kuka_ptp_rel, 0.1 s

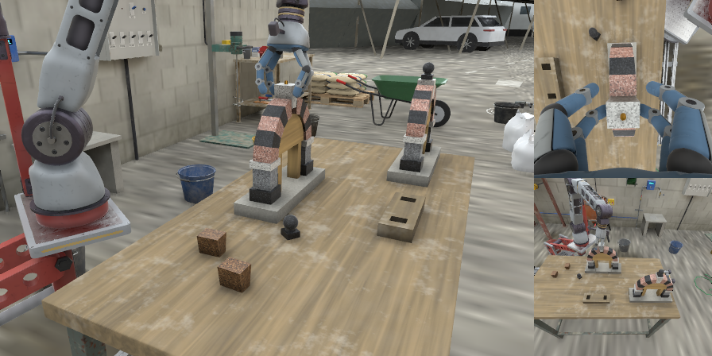R joints 22 18 88 -9 83 -140, 759 -226 271, -19 -9 -98, -49 87 1, 66, tips 18 -41 146, 18 41 146, -18 28 146, -18 -28 146. Torso joints 346. Base. Camera 174 -1028 423, 52 78 -35, 83 -56 0

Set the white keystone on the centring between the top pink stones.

PTP_REL {A1 0.02, A2 0.15, A3 0.37, A4 -0.02, A5 -0.51, A6 0.06}
GRIP(65.8)
